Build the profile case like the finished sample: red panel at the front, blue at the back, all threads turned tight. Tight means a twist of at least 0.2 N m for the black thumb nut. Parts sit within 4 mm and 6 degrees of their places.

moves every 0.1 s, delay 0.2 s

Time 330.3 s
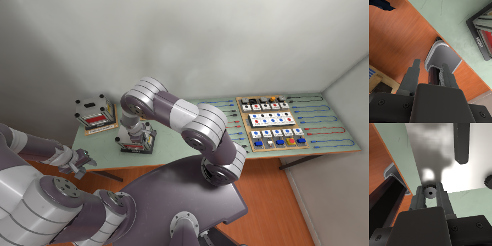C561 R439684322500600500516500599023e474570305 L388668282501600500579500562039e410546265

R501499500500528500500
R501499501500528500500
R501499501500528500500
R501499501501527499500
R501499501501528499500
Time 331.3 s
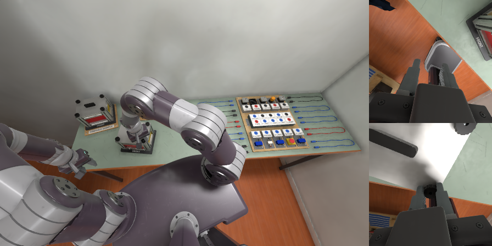C561 R439684322500600499591500540023e474570306 L388668283501600500579499562039e410546265

R501499501501527499500
R501499501501527499500
R501499501501528499500
R501499501500528499500
R502499501500527499500
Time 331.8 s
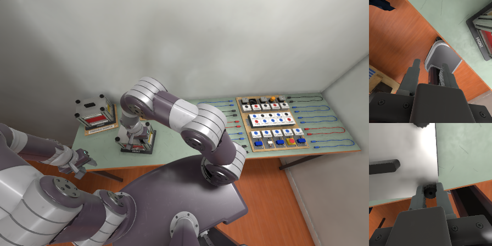C561 R438684322500600499600500492023e474570306 L388668283501600500579499562039e410546265

R502499501501527499500e503502498 Le499500500
R502499501501528499500
R502498501500528499500
R502498501500527499500
R502498501500527499500
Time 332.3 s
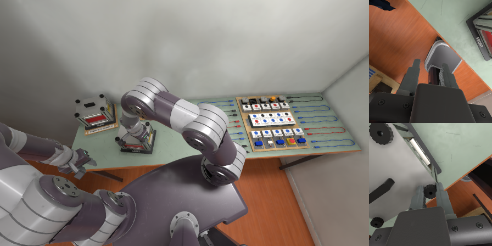C561 R439683322500600499583500444023e475570305 L388667283501600500579499562039e410546265

R502498501500528499500
R502498501500528499500
R502498501500527499500
R502498501500528499500
R502498501500528499500
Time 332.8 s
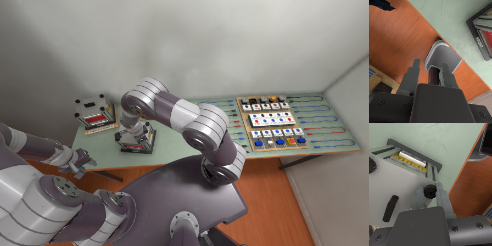C561 R438684322499600499547500412023e475570305 L388667283501600500579499562039e411546265

R502498500500528499500
R502498500500527499500
R502498500500526499500
R502498500500517499500
hold
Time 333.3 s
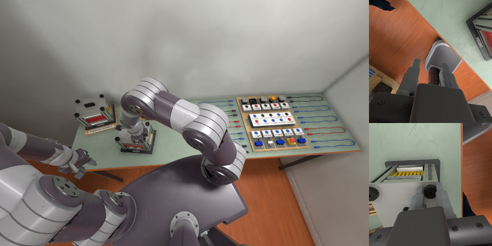C561 R438684322499600499499499400023e475569305 L388668282501600500579500562039e411546265

hold
hold
R502498500500475499511
R502498500500451500500
R502499500500440500500
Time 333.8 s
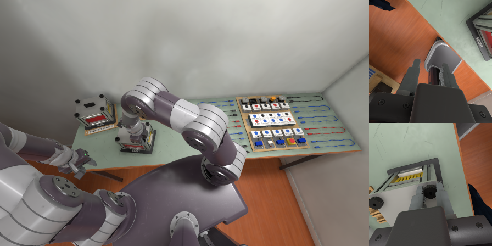C561 R438684322500600499492499400026e475569305 L388667282501600500579499562039e411546265

R502500499500440500500
R502500499500439500500
R502499499499440501500
R501499499499440501500
R501499500500440501500
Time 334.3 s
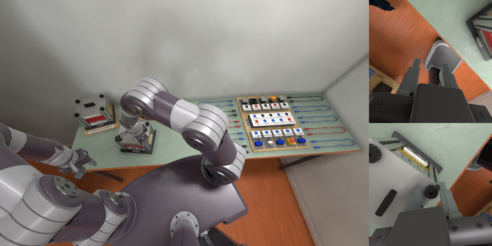C562 R439683322500600500584500446034e475569305 L388668282501600500579500562039e410546265

R501499500500439500500
R502499500500439500500
R502499499499440501500
R501499499499440501500
R501499500500440501500
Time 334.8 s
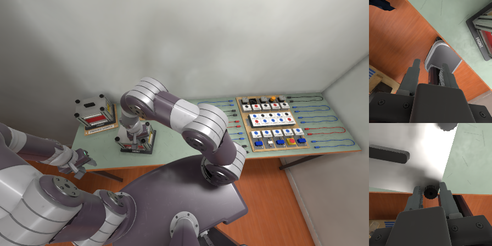C562 R439683322500600500586500550034e475569305 L388668282501600500579500562039e410546265

R501500500500440501500
R502499499500439500500
R502499499500440500500
R501499499500440501500
R501499500500444501480
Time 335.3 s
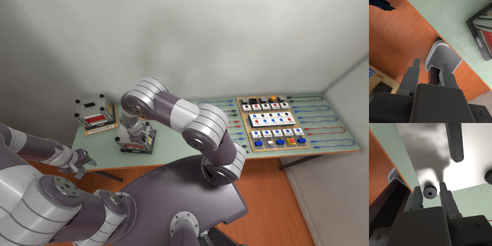C562 R439683322501600500494501600034e475569305 L388667282501600500579500562039e410546264

R501499500500465501500
R501499500500486500500
R501499500
hold
hold
